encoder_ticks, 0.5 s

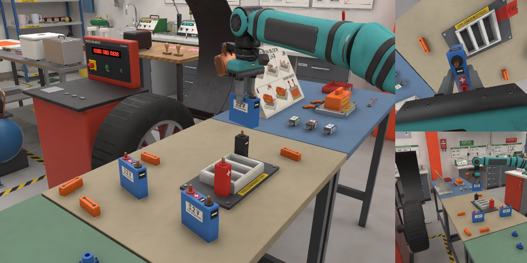R joints 7 5 81 0 94 -9, 699 -74 225, 0 0 -100, -3 100 0, 32. Camera -43 648 528, 75 -55 -37, -59 -81 0
2123,2102,2974,2046,3113,1951,32

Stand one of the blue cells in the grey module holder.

2034,2033,3138,2049,3018,1888,0
